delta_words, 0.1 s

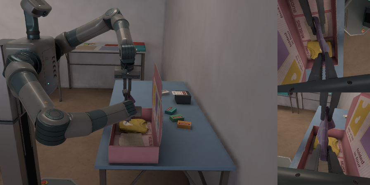R -42 551 1186, -2 47 88, 100 0 2, 20. L -50 470 1246, -1 96 29, -100 0 -2, 8. Base. Camera 752, 1 34 94, 100 -3 0

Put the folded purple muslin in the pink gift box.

R left 2 close 7 L right 0 close 3 B500500500
